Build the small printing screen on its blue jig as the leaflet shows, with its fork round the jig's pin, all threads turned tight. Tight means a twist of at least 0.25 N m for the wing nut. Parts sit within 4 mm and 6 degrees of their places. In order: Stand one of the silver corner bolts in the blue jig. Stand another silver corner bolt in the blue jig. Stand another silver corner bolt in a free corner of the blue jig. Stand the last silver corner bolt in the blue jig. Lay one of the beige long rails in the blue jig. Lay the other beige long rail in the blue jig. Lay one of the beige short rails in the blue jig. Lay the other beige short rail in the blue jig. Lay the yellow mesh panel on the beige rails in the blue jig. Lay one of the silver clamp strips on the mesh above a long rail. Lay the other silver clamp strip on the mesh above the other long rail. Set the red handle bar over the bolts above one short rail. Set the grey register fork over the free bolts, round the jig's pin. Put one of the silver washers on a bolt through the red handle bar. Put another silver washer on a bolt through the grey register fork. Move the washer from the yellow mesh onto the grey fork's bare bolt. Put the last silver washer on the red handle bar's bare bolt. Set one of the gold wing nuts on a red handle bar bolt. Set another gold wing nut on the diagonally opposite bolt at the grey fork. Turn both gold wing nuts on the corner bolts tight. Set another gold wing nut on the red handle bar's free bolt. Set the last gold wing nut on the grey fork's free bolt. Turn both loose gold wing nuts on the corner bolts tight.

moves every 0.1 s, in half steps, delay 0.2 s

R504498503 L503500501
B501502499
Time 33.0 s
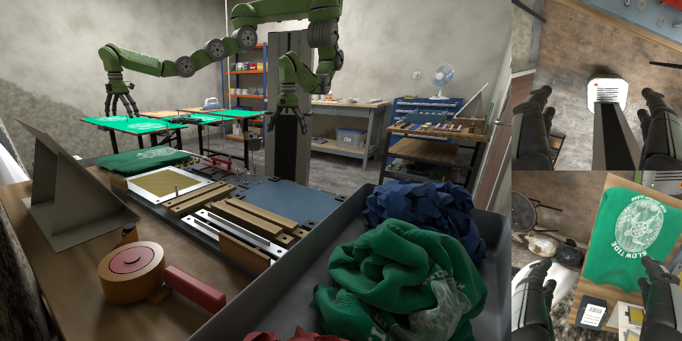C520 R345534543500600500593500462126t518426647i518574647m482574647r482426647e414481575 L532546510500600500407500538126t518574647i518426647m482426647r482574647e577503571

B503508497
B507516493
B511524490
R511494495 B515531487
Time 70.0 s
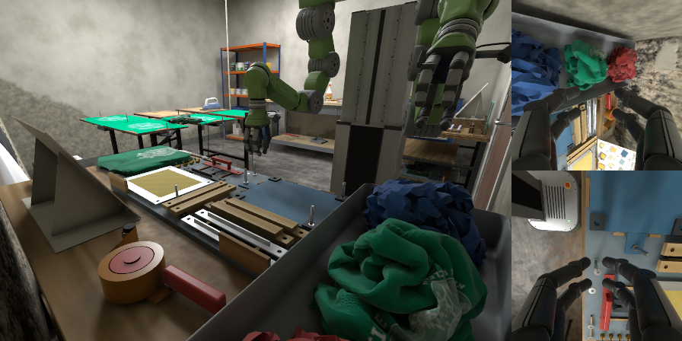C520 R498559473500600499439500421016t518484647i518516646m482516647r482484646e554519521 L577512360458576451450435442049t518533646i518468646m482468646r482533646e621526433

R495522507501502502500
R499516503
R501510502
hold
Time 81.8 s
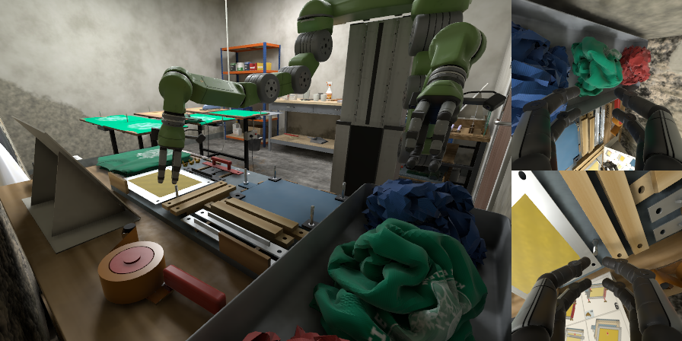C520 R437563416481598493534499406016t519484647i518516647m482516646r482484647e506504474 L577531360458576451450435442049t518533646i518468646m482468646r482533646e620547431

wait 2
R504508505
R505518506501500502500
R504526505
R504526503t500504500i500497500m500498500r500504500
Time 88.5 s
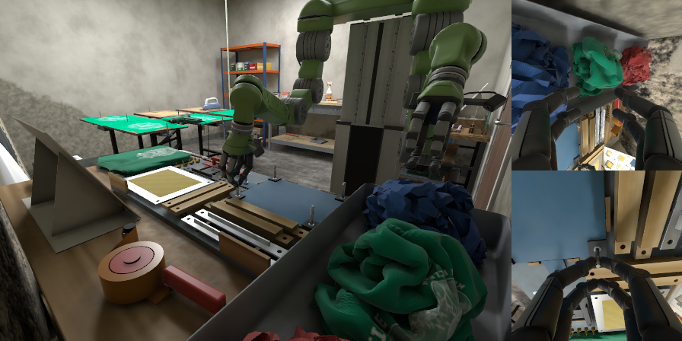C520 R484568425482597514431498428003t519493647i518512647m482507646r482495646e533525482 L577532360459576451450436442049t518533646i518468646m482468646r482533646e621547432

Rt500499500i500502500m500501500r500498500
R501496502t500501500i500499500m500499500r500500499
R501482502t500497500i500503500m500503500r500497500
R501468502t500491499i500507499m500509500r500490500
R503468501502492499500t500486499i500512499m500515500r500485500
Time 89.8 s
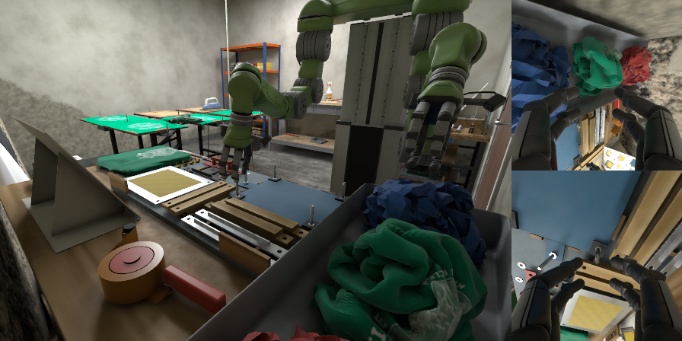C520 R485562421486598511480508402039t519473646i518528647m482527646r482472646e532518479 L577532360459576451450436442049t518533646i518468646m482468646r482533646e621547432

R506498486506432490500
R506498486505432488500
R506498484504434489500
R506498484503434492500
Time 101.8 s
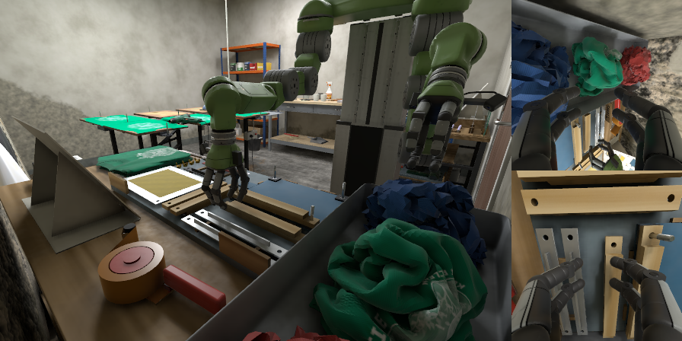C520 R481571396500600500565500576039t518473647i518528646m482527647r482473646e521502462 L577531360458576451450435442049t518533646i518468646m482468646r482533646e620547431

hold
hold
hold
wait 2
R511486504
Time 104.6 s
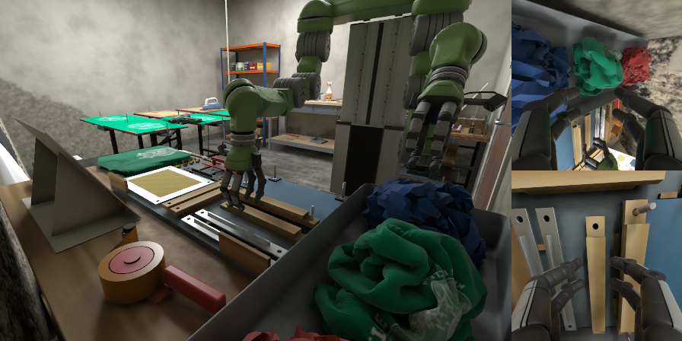C520 R492572397499600500566500575039t518473647i518528646m482527647r482473646e528508466 L577532360459576451450436442049t518533646i518468646m482468646r482533646e620547431

R501514502
R499512503
R497508499
R496508497
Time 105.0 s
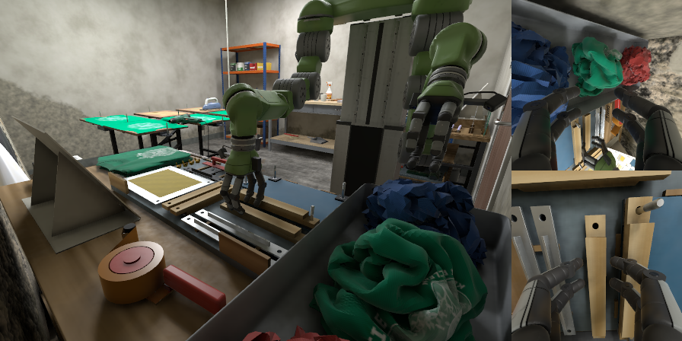C520 R492575397500600500566500575039t518473647i518527646m482527647r482473646e528509466 L577532360459576451450436442049t518533646i518468646m482468646r482533646e620547431

R497508499
R498510501t500503500i500498500m500497500r500502500
Rt500508500i500492500m500494500r500508500
R502500504t500505500i500490500m500498500r500510500
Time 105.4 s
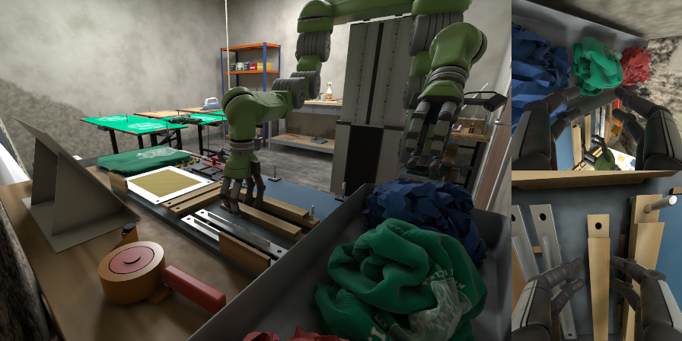C520 R492577396500600500566500575037t518474647i518527646m482527647r482473646e527509464 L577532360459576451450436442049t518533646i518468646m482468646r482533646e620547431

Rt500505500i500495500m500501500r500504500
Rt500501500i500499500m500499500
Rt500511496i500486495m500484495r500514495
Rt500520492i500472488m500470488r500527488
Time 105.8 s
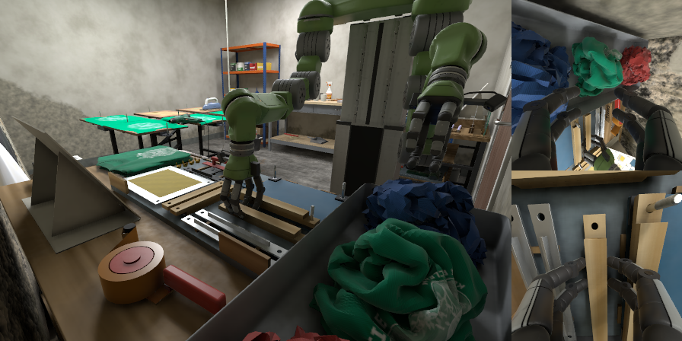C520 R492577396499600500566500575028t518479647i518522647m482525647r482479647e528509465 L577532360459576451450435442049t518533646i518468646m482468646r482533646e620547431

Rt500526487i500463480m500463481r500535481
Rm500465482
R500496504i500464481r500534482
R500486504t501524489e496484497 L502488504e500488500
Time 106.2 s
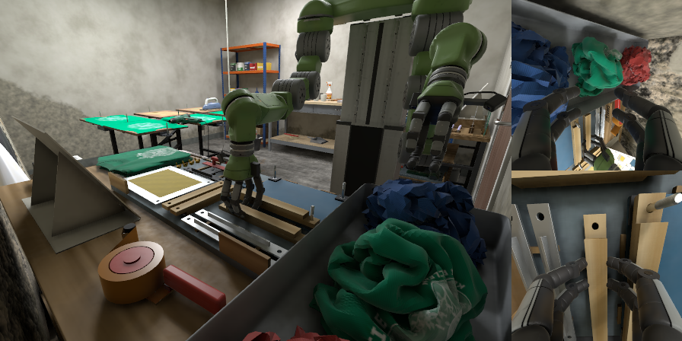C520 R492577396499600500566500575023t518481646i518520646m482521646r482481645e528509465 L577532360459576451450436442049t518533646i518468646m482468646r482533646e620547431

R501472502e496468495 L502472504e500472500
R501464502e496460495 L499464503e500464500
R502470504e496466497 L499468503e500468500
R500482504499500498500 L502482504e498484496
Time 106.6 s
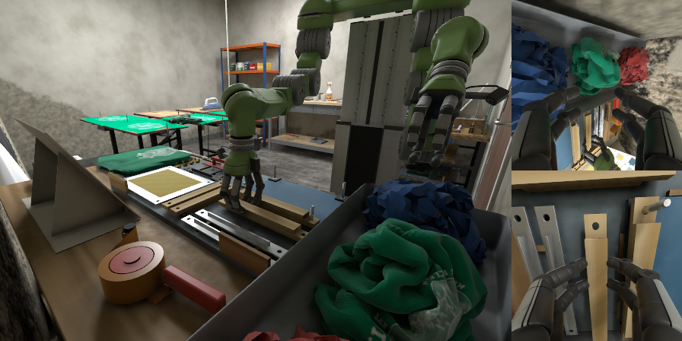C520 R492573396499600500566500575023t519481646i518520646m482521646r482481645e528504465 L577527360458576451450435442049t518533646i518468646m482468646r482533646e620542431

Le498496496
hold
R501496502
hold
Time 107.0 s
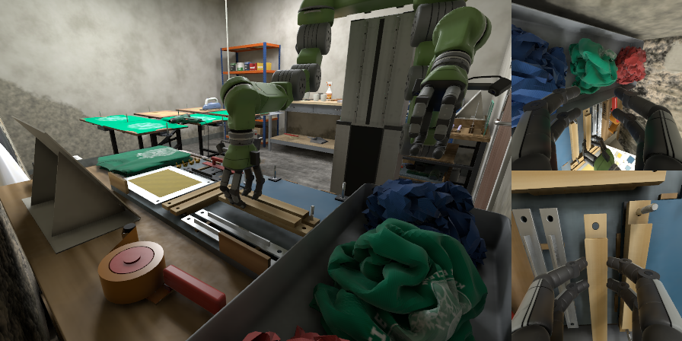C520 R492571396500600500566500575023t519481646i518520646m482521646r482481645e527502465 L577525360459576451450436442049t518533646i518468646m482468646r482533646e620540431

R502496504
R502482504
R502464504
R503446505 L499498503
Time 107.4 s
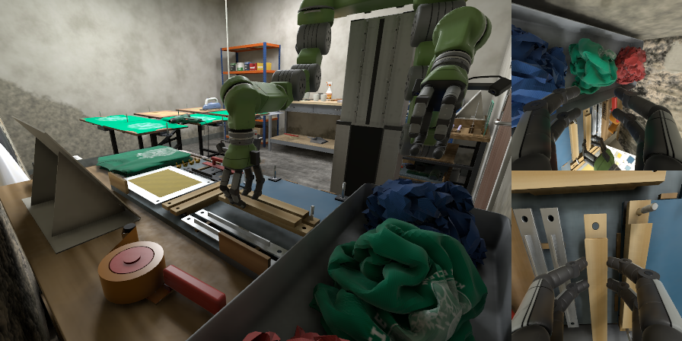C520 R492569396500600500566500575023t519481646i518520646m482521646r482481645e527502465 L577525360459576451450436442049t518533646i518468646m482468646r482533646e620540431

R505438511
R522446531
R543468561
R558486583502498499500
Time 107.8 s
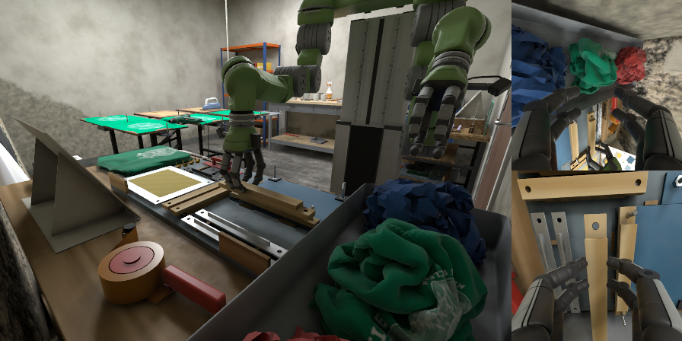C520 R494558399500600499566501575023t519481646i518520646m482521646r482481645e529499468 L577525360459576451450436442049t518533646i518468646m482468646r482533646e620540431

R565494593
R570500597502498499500
R569502595
R568504594
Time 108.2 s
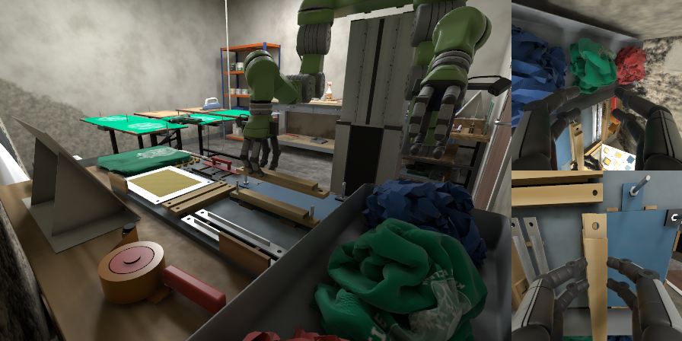C520 R507556417499600499565501576023t519481646i518520646m482521646r482481645e540507487 L577525360458576451450435442049t518533646i518468646m482468646r482533646e620540431

R565506593502498499500e544524585
R557514581e537532575
R548522566e529530559 Le500498500
R534520546
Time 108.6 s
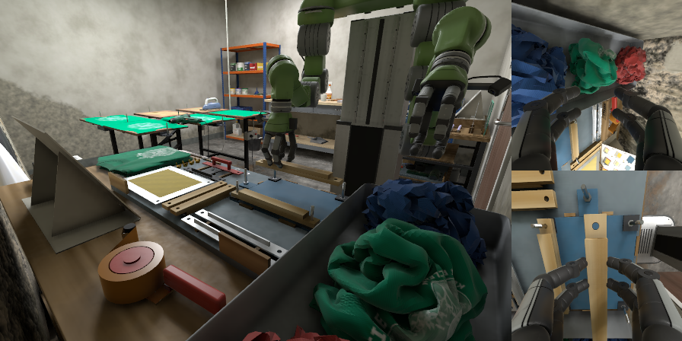C520 R521557436499600499565502576023t519481646i518520646m482521646r482481645e550513506 L577525360458576451450436442049t518533646i518468646m482468646r482533646e620541431

R519512526
R509508513 L501500502
R503502505502500499500
hold
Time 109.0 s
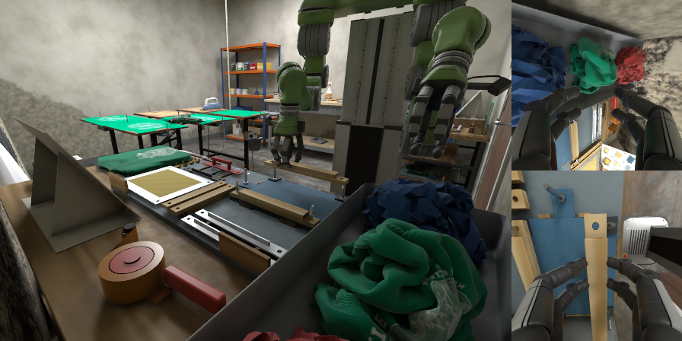C520 R525560442499600500565501576023t519481646i518520646m482521646r482481645e553516512 L577525360458576451450436442049t518533646i518468646m482468646r482533646e620540431

hold
hold
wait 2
R504500507
R508500512
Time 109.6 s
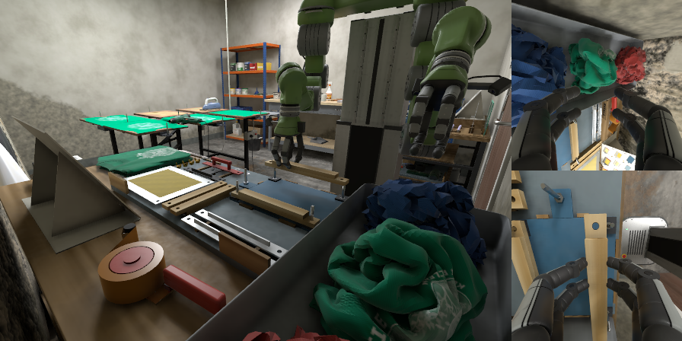C520 R526561442499600500565500576023t519481646i518520646m482521646r482481645e553516512 L577525360459576451450435442049t518533646i518468646m482468646r482533646e620540431

R516502519
R519502524t499524489i501463481m501466483r501533483
R515504522i501463481m501466483r501533483
R512502514499502498500i501464481m501466483r501533483
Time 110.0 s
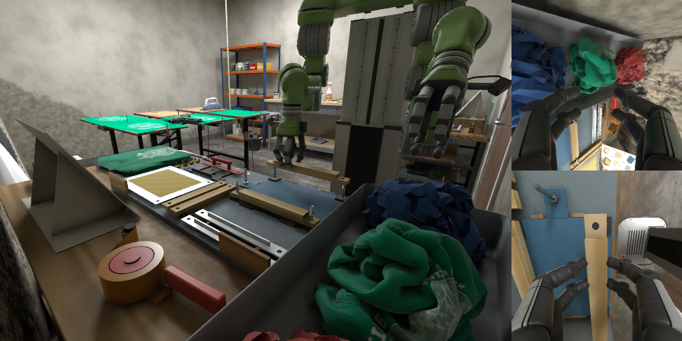C520 R528561446499600500565500576023t518481646i518520646m482521646r482481645e555516516 L577525360459576451450436442049t518533646i518468646m482468646r482533646e620540431

Ri501464481m501465483r501533483
R502500504i501464481m501465483r501533483
R501500502i501464481m501465483r501533483
R501502502i501464481m501465483r501533483
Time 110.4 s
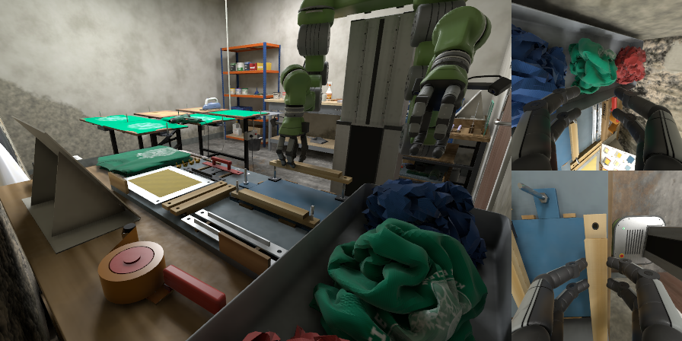C520 R530562447500600500565500576023t518481646i518520646m482521646r482481645e556517518 L577525360459576451450436442049t518533646i518468646m482468646r482533646e620540431

R501504502i501464481m501465483r501533483
R501508502i501464480m501465483r501533483
R501508502
R499508503
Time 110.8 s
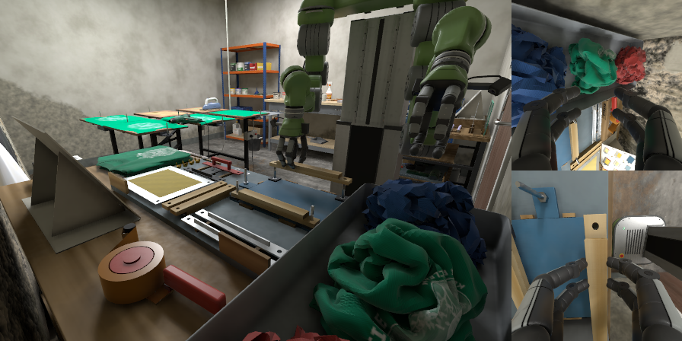C520 R530563447500600500565500576023t518481646i518520646m482521646r482481645e556517518 L577525360459576451450436442049t518533646i518468646m482468646r482533646e620540431

hold
hold
hold
R501512502
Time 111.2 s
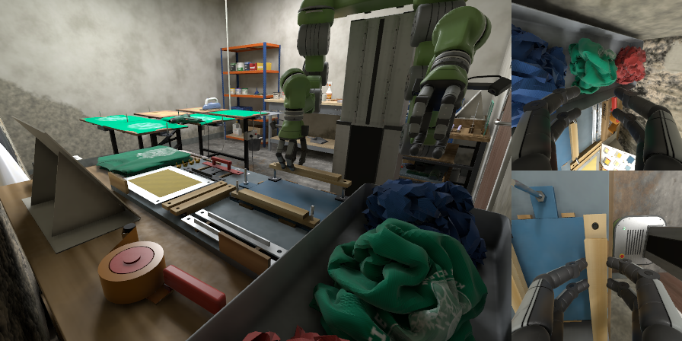C520 R529564447500600500565500576023t518481646i518520646m482521646r482481645e556518518 L577525360459576451450436442049t518533646i518468646m482468646r482533646e620540431

R501526502
R501536502
R501538502500498500500t500519492i501471487m501473488r501526488
R501532502t500506498i500490497m500490497r500509497
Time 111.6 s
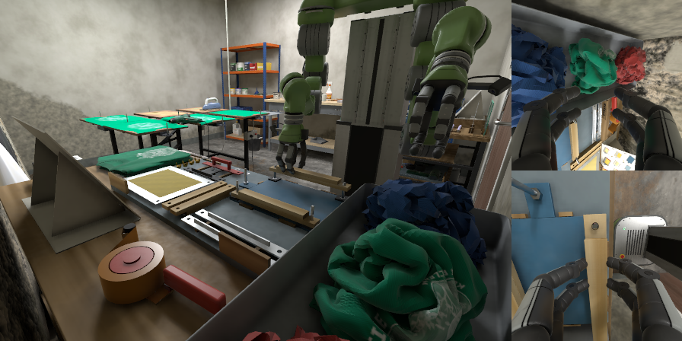C520 R530569447500600500565500576023t518481646i518520646m482521646r482481645e556520518 L577525360459576451450436442049t518533646i518468646m482468646r482533646e620540431

R501522502t500499500i500501500m500501500r500499500
R502510504t500499500m500501500
R502502504t500499500i500501500m500502500r500499500
Rt500498500i500501500m500502500r500499500
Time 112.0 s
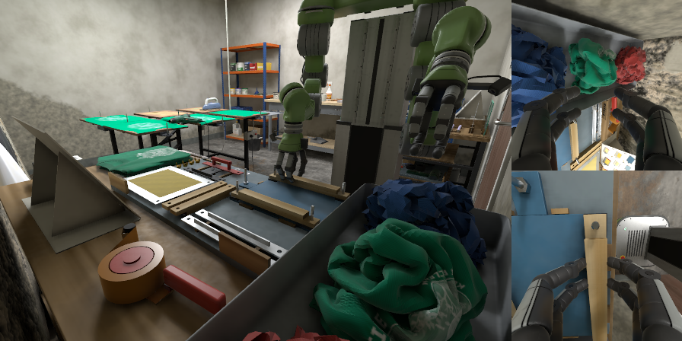C520 R530574447500600500565500576028t518479646i518522646m482523646r482479646e556523519 L577525360459576451450436442049t518533646i518468646m482468646r482533646e620540431

Rt500494500i500505500m500505500r500494500
Rt500494500i500507500m500505500r500492500
Ri500505500r500494500
R501496502t501498500
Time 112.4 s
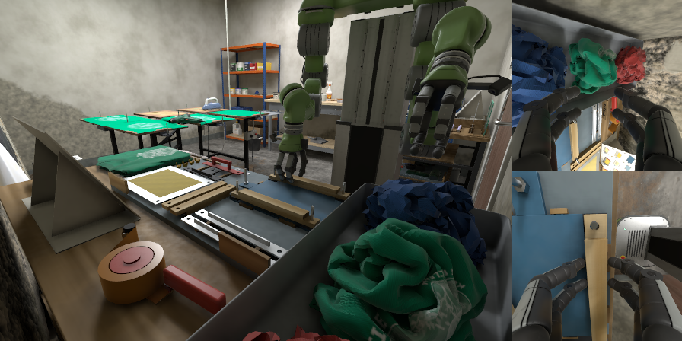C520 R530575447500600500565500576037t518473646i518527646m482527646r482474646e556523519 L577525360459576451450436442049t518533646i518468646m482468646r482533646e620540431

R501482502
R498466501500502500500t500501500i500499500m500499500r500501500
R490450498500508500500t500504499i500494499m500494499r500505499
R480442492500516500500t500501500i500499500m500499500r500501500
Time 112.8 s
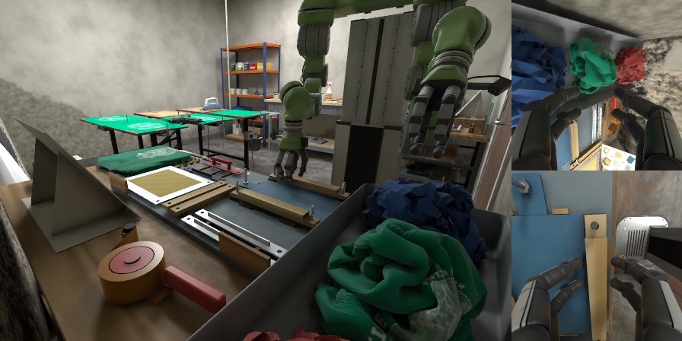C520 R530571447500600500565500576041t518472646i518529647m482529646r482471646e556521519 L577525360459576451450436442049t518533646i518468646m482468646r482533646e620540431

R455456482500532500500t500504500i500494499m500494499r500506500
R433478473500550500500t500499501i500502501m500502501r500499501
R419492466500560500500
R414498464500564500500
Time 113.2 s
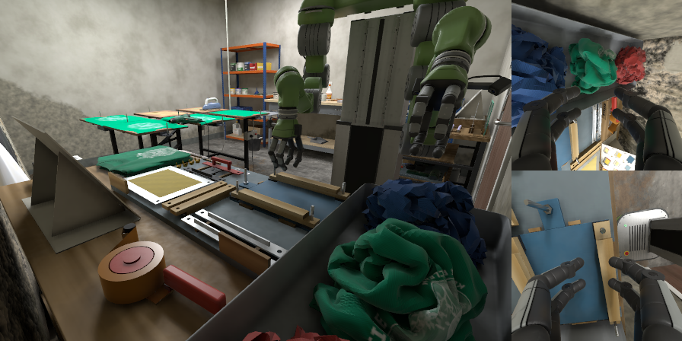C520 R521562443500600500581500559034t518475646i518525646m482524646r482476646e552518511 L577525360458576451450435442049t518533646i518468646m482468646r482533646e620540431

R412500465501566502500i500501500
R412498465499566503500t500499500r500499500
R414498464499566503500
R414498464499566503500
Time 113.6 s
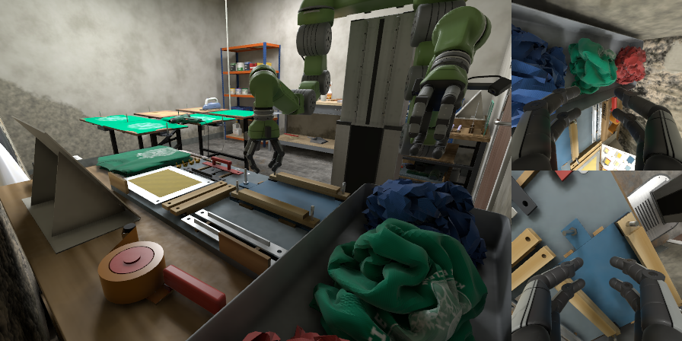C520 R501562435501600501599499514038t518473647i518527647m482527647r482473647e542518498 L577525360459576451450436442049t518533646i518468646m482468646r482533646e620540431

R413498463499566503500
R414498464498564501500
R420500468498560501500
R430504472499554503500
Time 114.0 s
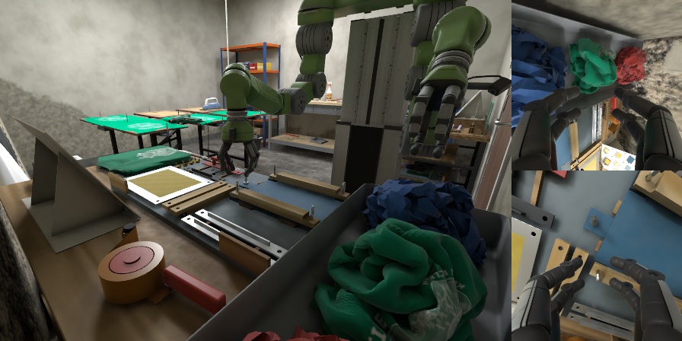C520 R482562427501600501594499466039t518472647i518527647m482527647r482473647e529515486 L577525360459576451450435442049t518533646i518468646m482468646r482533646e620540431

R447518477499542503500
R463532484497528504500
R481538494497516504500
R495536498498506501500
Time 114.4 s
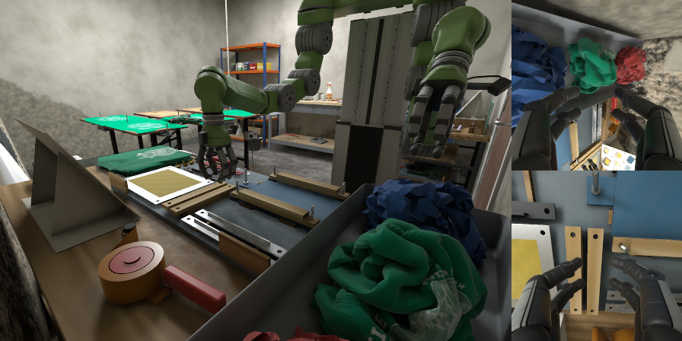C520 R470566422501600501578500438039t518472647i518527647m482527647r482473647e520513480 L577525360459576451450436442049t518533646i518468646m482468646r482533646e620540431

R500526500498502501500
R503514501
hold
hold
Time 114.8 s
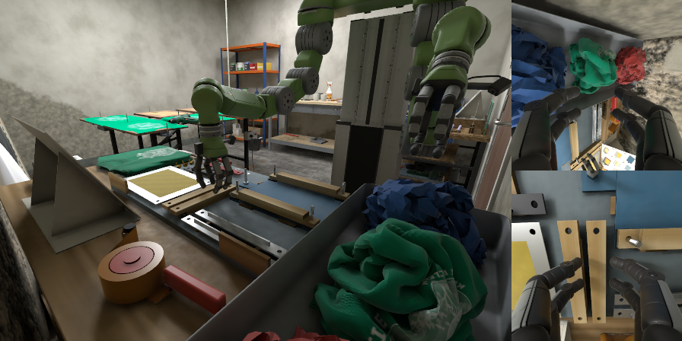C520 R469572422500600500576500435039t518472647i518527647m482527647r482473647e520515480 L577525360459576451450435442049t518533646i518468646m482468646r482533646e620540431

hold
R501500502
hold
hold
hold
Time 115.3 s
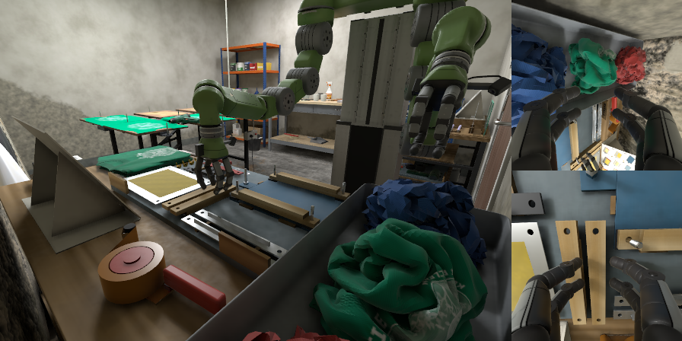C520 R469572421500600500576500435039t518472647i518527647m482527647r482473647e520515480 L577525360459576451450436442049t518533646i518468646m482468646r482533646e620540431

hold
R504498498
R505500493
R505506493
R505514497
R503512501
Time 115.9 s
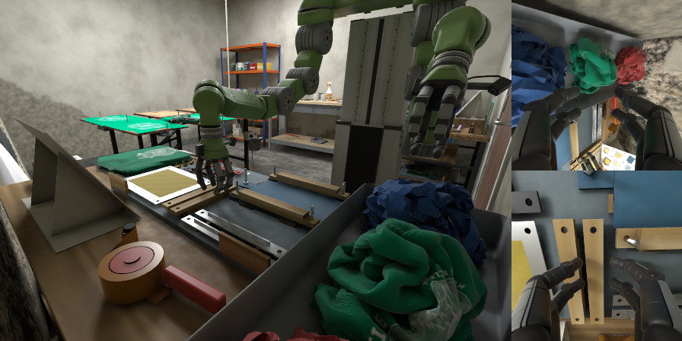C520 R470573420500600500576500435039t518472647i518527647m482527647r482473647e520515479 L577525360459576451450435442049t518533646i518468646m482468646r482533646e620540431

R501508502
R503506501
R506508499
R507508496
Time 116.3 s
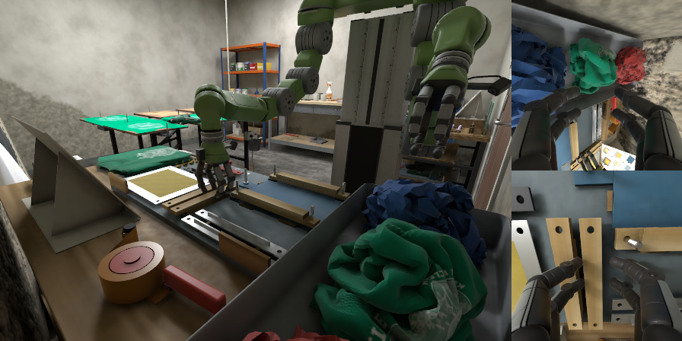C520 R470575420500600500576500435039t518472647i518527647m482527647r482473647e520516479 L577525360459576451450436442049t518533646i518468646m482468646r482533646e620540431

R507508496i500497500m500497500
R501504502i500495500m500494500
R496500506i500495500
Ri500495500m500494500
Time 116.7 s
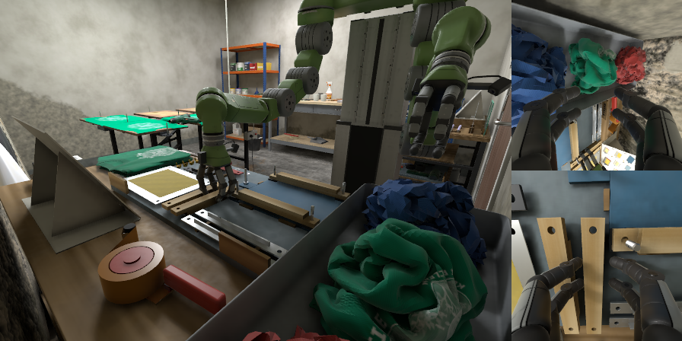C520 R471577419500600500576500435037t518472647i518525647m482525647r482473646e520516479 L577525360459576451450436442049t518533646i518468646m482468646r482533646e620540431

Ri500495500m500494500
Rt500502499i500498499m500498499r500501500
Rt500512497i500486495m500486495r500515496
Rt500521493i500473487m500474487r500529489
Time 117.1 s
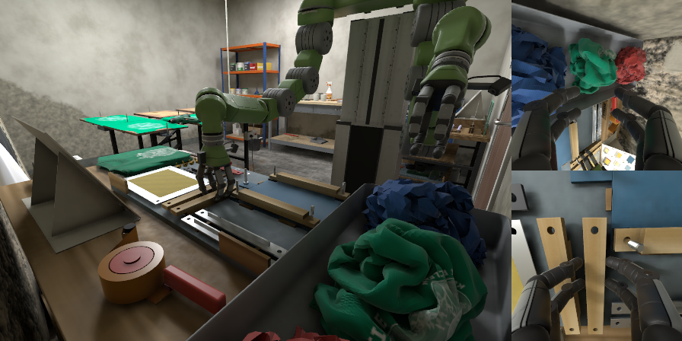C520 R470577419500600500576500435031t518473646i518520647m482519647r482474646e520516479 L577525360459576451450436442049t518533646i518468646m482468646r482533646e620540431

Rt500525490i500466482m500466481r500536483
R501496502
R501482502i500468483r500534484
R501464502
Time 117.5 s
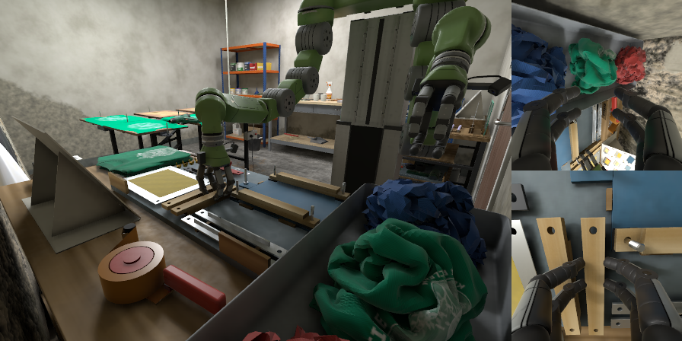C520 R470577420500600500576500435024t518477646i518517645m482516645r482477646e520516479 L577525360459576451450436442049t518533646i518468646m482468646r482533646e620540431

R501448502
R502438504
R510436511
R522446523
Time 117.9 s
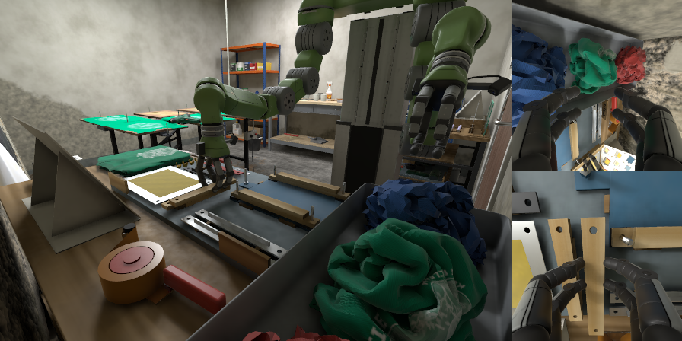C520 R470567420500600500576500435024t518477646i518517645m482516645r482477646e520514479 L577525360459576451450436442049t518533646i518468646m482468646r482533646e620540431

R543466543e532502533 Le501500497
R564486562502498499500
R576496574
R577500576
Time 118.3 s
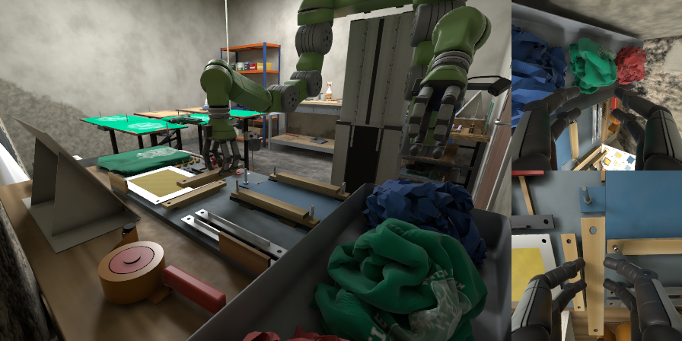C520 R479560428500600500576500435024t518477646i518517645m482516645r482477646e527515486 L577525360459576451450436442049t518533646i518468646m482468646r482533646e620540431

R576504574
R572510569
R560516560
R547520546
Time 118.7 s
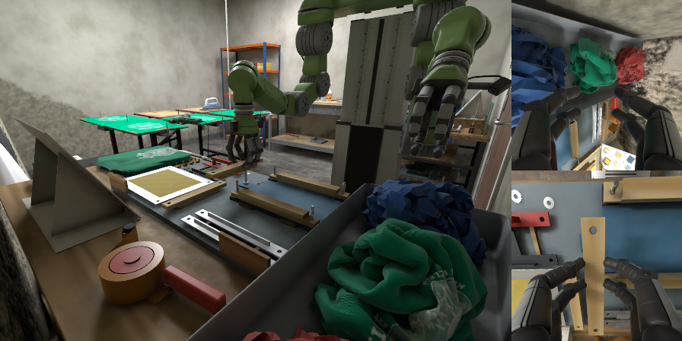C520 R495560443499600499577500436024t518477646i518517645m482516645r482477646e541520501 L577525360458576451450435442049t518533646i518468646m482468646r482533646e620540431

R531516532
R518510518
R508504507
hold
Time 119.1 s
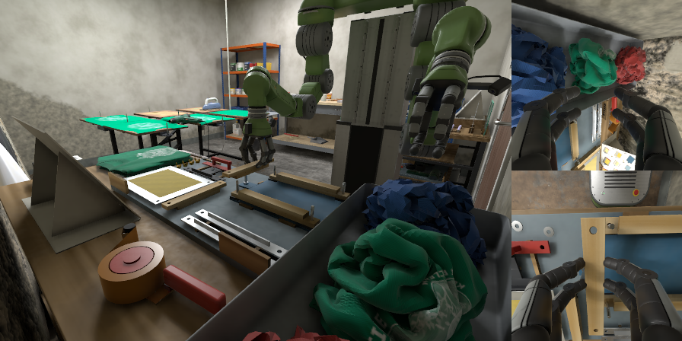C520 R502563450500600500577500436024t518477646i518517645m482516645r482477646e547523509 L577525360459576451450436442049t518533646i518468646m482468646r482533646e620540431

hold
hold
hold
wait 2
R505500497
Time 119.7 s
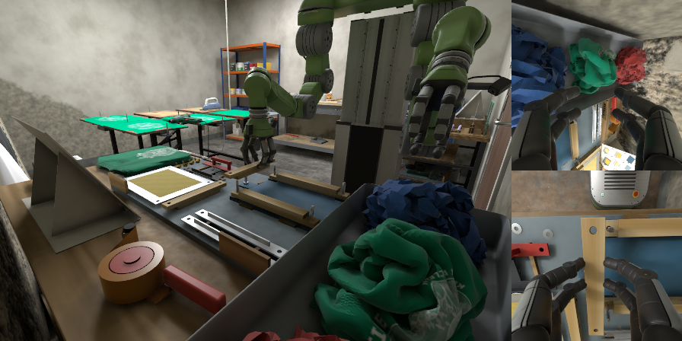C520 R502563450500600501577500436024t518477646i518517645m482516645r482477646e547523509 L577525360459576451450436442049t518533646i518468646m482468646r482533646e620540431

R510500493
R518500487
R523502484
R520502486500498500500
R513500491m500468483
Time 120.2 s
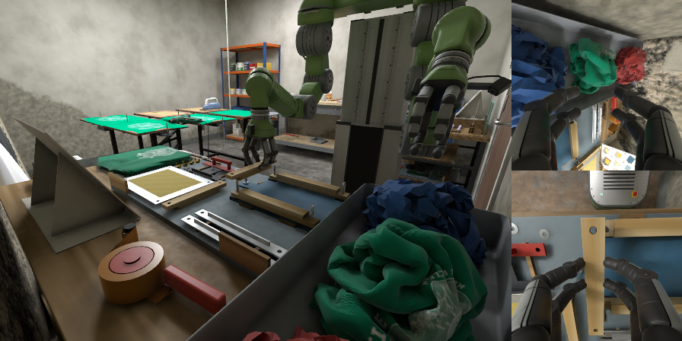C520 R505564448500600501577500436024t518477646i518517645m482516645r482477646e547524508 L577525360459576451450436442049t518533646i518468646m482468646r482533646e620540431

R507502496
R503504501
R501506502
R501508502
